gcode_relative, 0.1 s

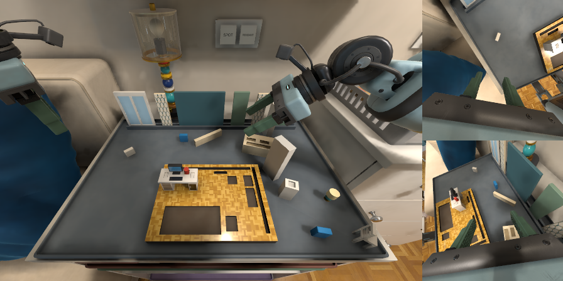R 532 -100 155, 15 69 -71, 98 -21 0, 76. L 473 323 196, 1 -1 -100, -68 -74 0, 45. Base. Head 0 45. Camera 223 0 391, 71 0 -71, 0 -100 0

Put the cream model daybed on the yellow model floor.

T1 G91 G1 X8.5 Y-21.2 Z-6.7 A0.6 B-0.4 C-1.5 S75.8
